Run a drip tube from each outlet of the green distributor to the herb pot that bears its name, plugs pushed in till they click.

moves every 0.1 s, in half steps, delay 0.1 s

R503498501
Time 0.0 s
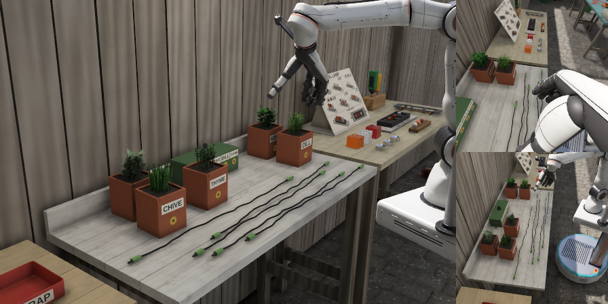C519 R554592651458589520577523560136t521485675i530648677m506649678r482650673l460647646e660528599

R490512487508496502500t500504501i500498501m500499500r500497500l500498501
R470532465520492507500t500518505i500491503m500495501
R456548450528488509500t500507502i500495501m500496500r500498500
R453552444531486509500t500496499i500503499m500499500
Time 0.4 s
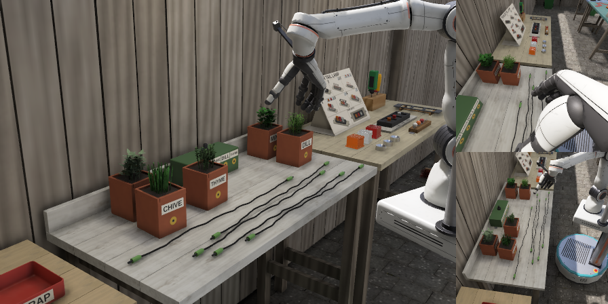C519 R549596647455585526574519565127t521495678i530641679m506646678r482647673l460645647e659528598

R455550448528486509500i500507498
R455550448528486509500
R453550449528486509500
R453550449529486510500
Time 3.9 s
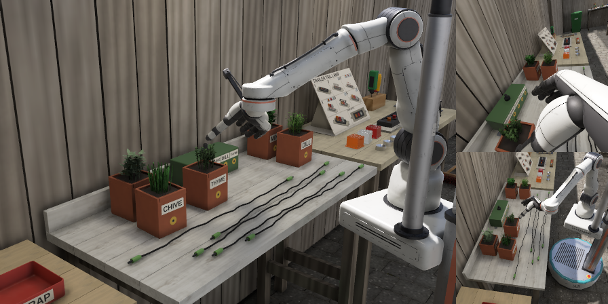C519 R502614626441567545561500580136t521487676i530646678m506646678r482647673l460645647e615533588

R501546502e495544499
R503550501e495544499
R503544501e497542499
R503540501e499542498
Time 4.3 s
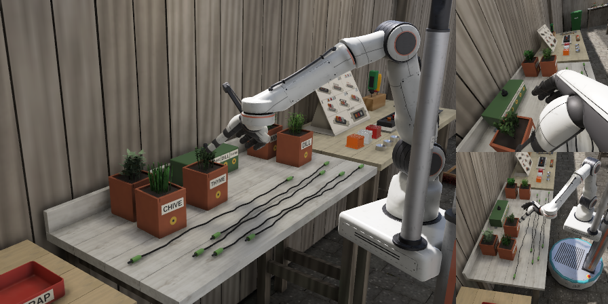C519 R502624627441567545561500579136t521487676i530646678m506646678r482647673l460645647e615542588

R503538501e500542500
R503540501e500542500
R503540501e500542500
R503540501e499542498
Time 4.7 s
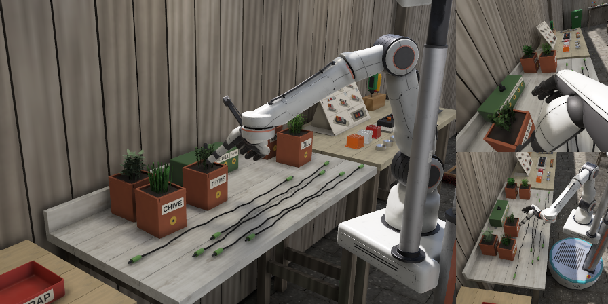C519 R502633626441567545561500580136t521487676i530646678m506646678r482647673l460645647e615551588

R503538501e499542498
R503532501e500542500
R501520502e503534501
hold
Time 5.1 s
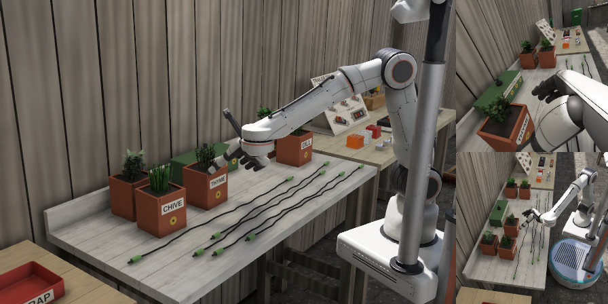C519 R502642626441567545561500580136t521487676i530646678m506646678r482647673l460645647e615560588

hold
R502498499
hold
hold
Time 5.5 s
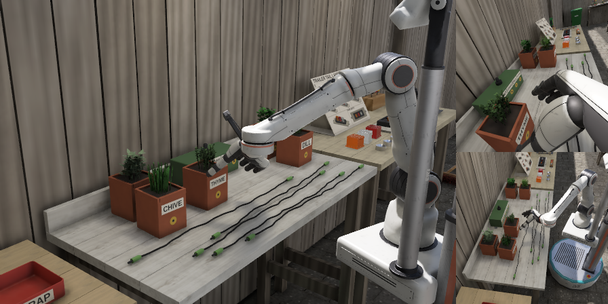C519 R502642626441567545561500580136t521487676i530646678m506646678r482647673l460645647e616562588

R511514514
R519524524
R516518519
R507506508
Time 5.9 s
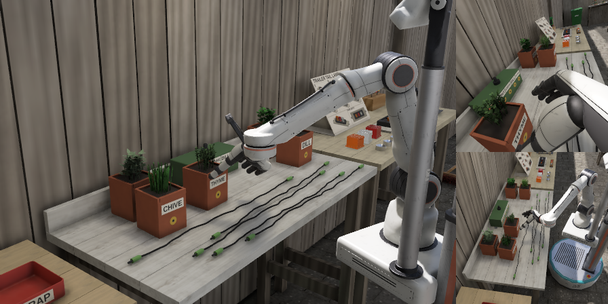C519 R504646629441567545560500580136t521487676i530646678m506646678r482647673l460645647e616562589

hold
hold
R475502520491502489500
R446506539484502481500
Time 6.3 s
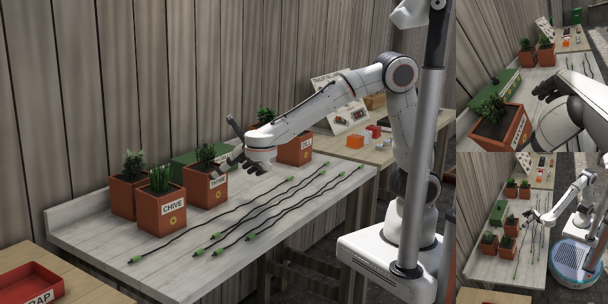C519 R504646630442568545561500580136t521487676i530646678m506646678r482647673l460645647e616561589

R437516547488502484500
R447524544
R451526539
R458524535499498503500
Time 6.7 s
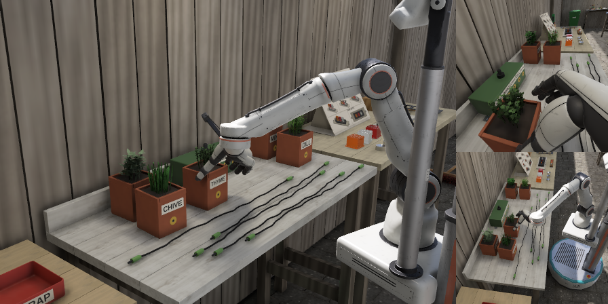C519 R492651639449576541562499578136t521487676i530646678m506646678r482647673l460645647e604566591

R467516527
R476510522
R488504512
hold
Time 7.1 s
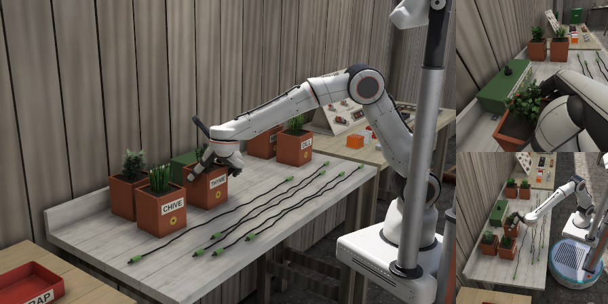C519 R484655645449576540561500579136t521486676i530646678m506646678r482647673l460645647e597570593

R503498501
hold
Rt500503501i500498501m500498500r500497500
Ri500492501m500492500r500492500l500496502
Rt500499500i500489500m500489500r500488500l500494503
Ri500490499m500489500r500488500
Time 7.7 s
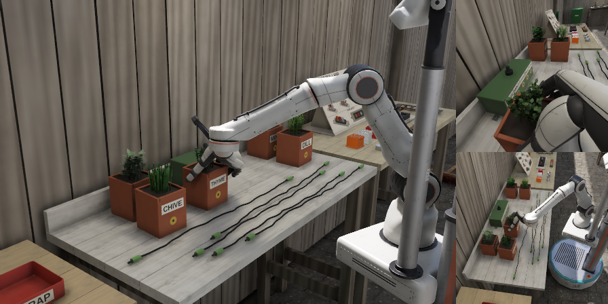C519 R484655645448576540561500579135t521486676i530642679m506643678r482643673l460644647e596570593

Ri500491499m500488500r500488500l500497502
Ri500489500m500488500r500488500l501497502
Ri500487500m500488500r500488500l501495502
Ri500488500m500488500r500488500l501491504
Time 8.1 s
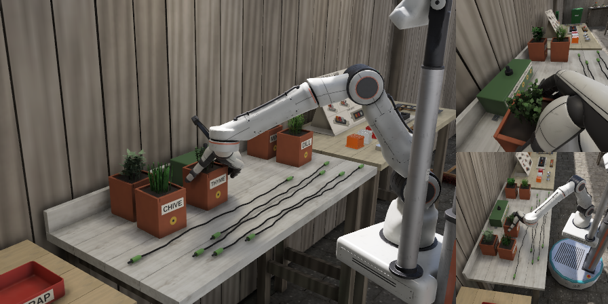C519 R484655645448576540561500579121t521485675i530627678m506627678r482626673l460638650e596570593

Rt500513503i500498500m500499499r500499500l500490503
Rt501534506i500491500m500497499r500498500l499492502
Rt501552505i500481499m500492498r500495500
Rt500551503i499474498m500486498l500497501
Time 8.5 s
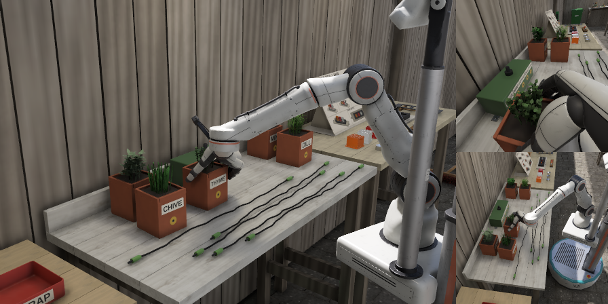C519 R484655645448576540561500579112t522490677i530624678m506624678r482624673l461625655e596570593

Rm500485498
hold
Ri500473498
Rt498544502l501497501
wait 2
R504498502
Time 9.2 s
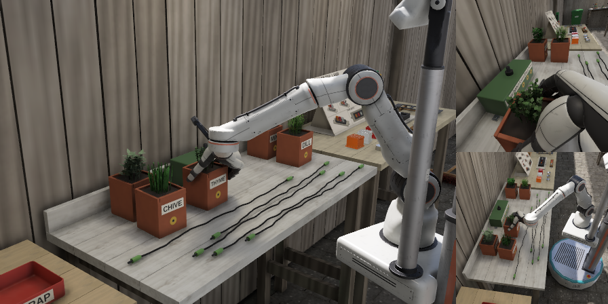C519 R484654645449576540561499579107t522496678i530624678m505625678r482625673l461626655e596571593

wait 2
R503486501500500500500t497544501m501485498r501492499l501497501
R503474501502500499500
R502462499504500500500
R498450497506500499500t502545501i500474498m501486498r501494500l501500500
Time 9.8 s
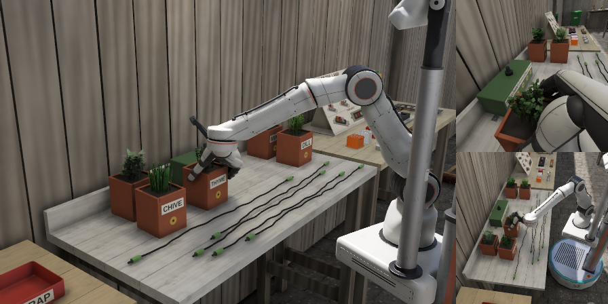C519 R484654645450576541562498579105t520498678i529625678m505625678r482625673l460626655e596571593

R481446488
R467436476503500501500
R453452468502500499500
R444462468
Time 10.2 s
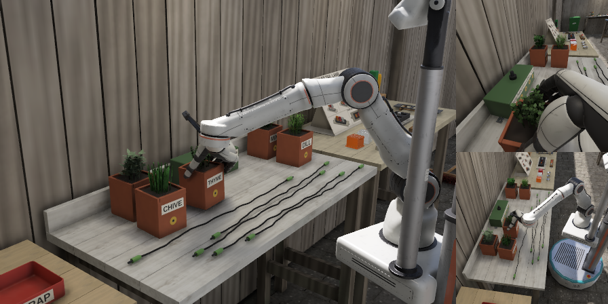C519 R479647642452576544562495578104t515499678i528624678m505625678r482626673l459628655e593573592

R454482474499500503500
R471490482
R487492489
R499496494
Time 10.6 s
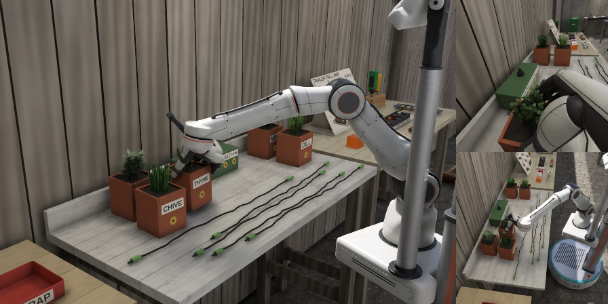C519 R469648638452576544563494578104t516498678i528624678m505624678r482625673l460627655e584580589

R505502497
R505502497
R505504497500500500500
R503510498
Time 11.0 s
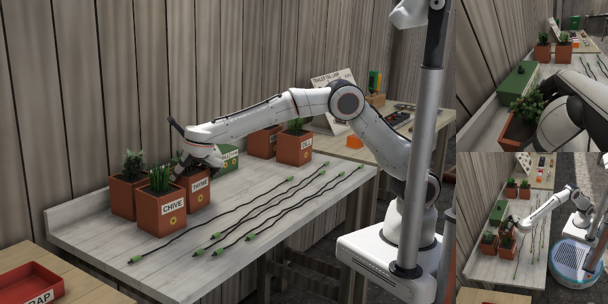C519 R469650638451575544562495578104t517499678i528624678m506625678r482625673l460627655e583580589

R503510498
Rt504545501
hold
hold
R501518502t502533502i500481500m500490499r500495500
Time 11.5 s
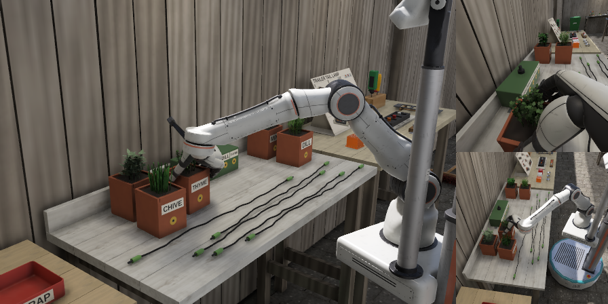C519 R469651637451575545562495578104t519499678i529624678m506625678r483625673l460627655e583581589

R501514502t500511502i500494501m500497500r500498500
R502508503t500499500i500501500m500501500r500501500l500501500
R504504502t500499500i500501500m500501500r500501500
R504502502t501500500i500501500m500502500r500502500l500502499
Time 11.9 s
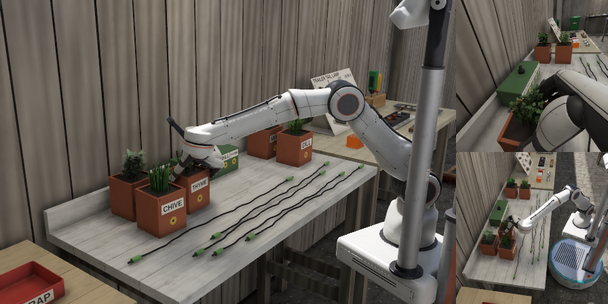C519 R469650637451575544562495578109t517496678i529626678m506626678r483626673l460627655e583581589

R506502499t501500500i500502500m500502500r500503500l500503499
R515506493496500500500t502496499i500507500m500507500r500507500l501508497
R522504487492500502500t503492498i501517500m500517500r500515500l500517492
R534490479493500504500t502491498i501517500m500517500r500514500l500515493
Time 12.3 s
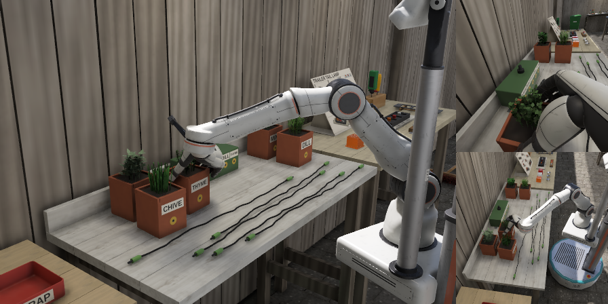C519 R470650637450575543562497578118t519493677i529632678m506632678r483632673l460633653e584580589

R543478470r500511500
R550468463497502499500t501497499
R554468458
R559466455
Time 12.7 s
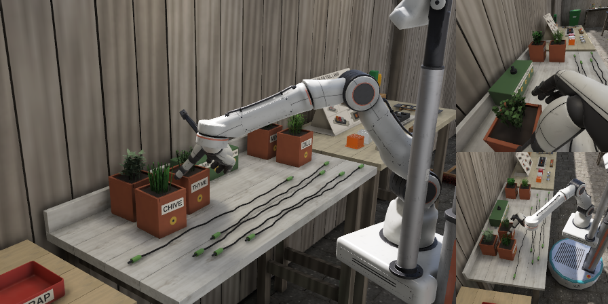C519 R479645630449575541563500578136t521485675i530645678m506646678r483646673l460645647e592574588

R556470457
R536480474t500502501
R515494491
R501502502499500498500
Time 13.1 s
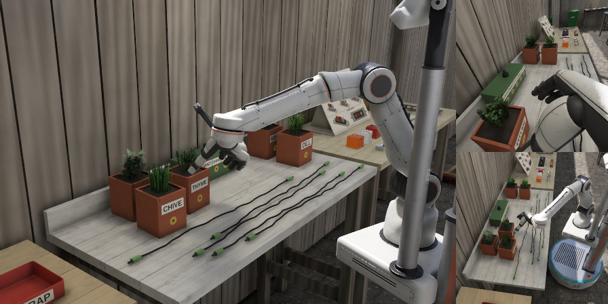C519 R488639622449575541563500578136t521485675i530645678m506646678r483646673l460645647e601568586

hold
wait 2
Ri499501500m500491500r500499500
Rt500499500i496502499m500459491r500472499l501489505
R503498501t500498500i494503499m501427461r501428478l505450506
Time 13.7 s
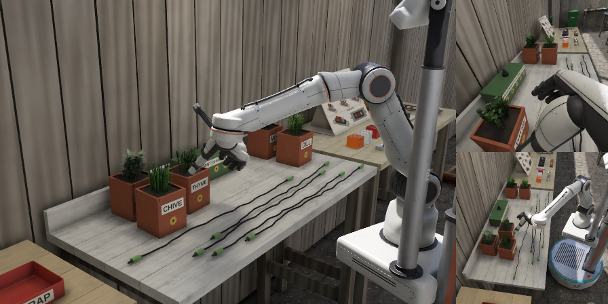C519 R488640622449576541563500578136t521487676i529646678m506644678r483646673l460645647e601568586

Rt500498499i493502498m503434438r503420442l510416478
Ri496501499m504466448r503450426l509429439
Rm502491475r502485450l504467440
Rt500499500m500497490
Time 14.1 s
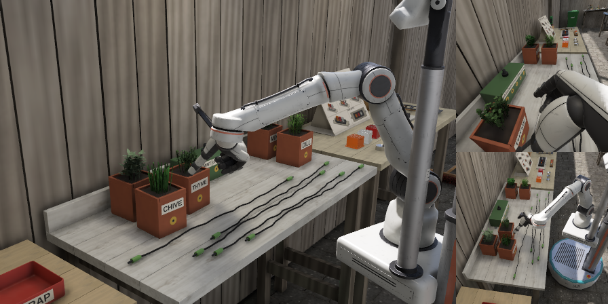C519 R488640622449576541563500578097t521485675i522644678m509564618r485558615l469557622e601568586

Rm500499492r500501496l501501491
Rt500503501i499500500r500500498l501502494
R514504512498508501500t500512502i500495501
R533514527497522499500t500513501i500490500r500500499l500501497
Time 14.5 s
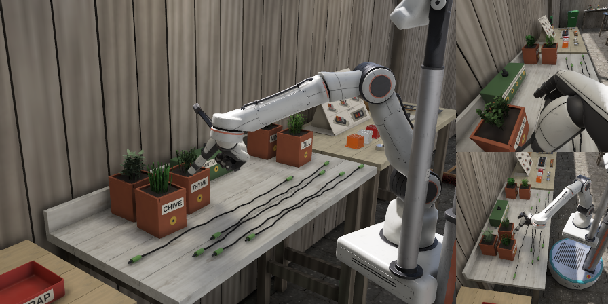C519 R488640622449576541563500578097t521485675i521644678m509562606r486557595l470554588e601568586

R544520539496530500500t500513500i500488500
R545522541495532499500t500510499i500491499
R546522542495532499500t500512500i500489500
R545522543495532499500t500513500i500488500
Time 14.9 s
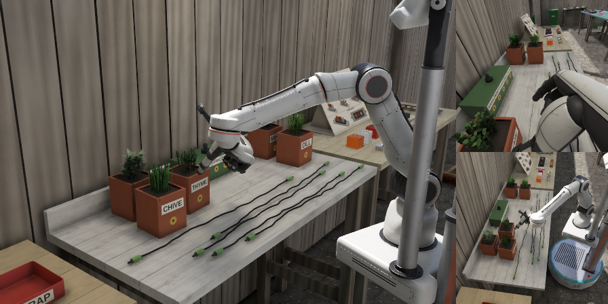C519 R496644630458577547577502564072t522502676i521630678m509562605r486557594l470555585e599569588

R547520544495534499500t500513500i500488500
R546522542495534499500t500510499i500488495
R544522542495532499500t500509494i500488487
R545520543495532499500t500509487i502488480
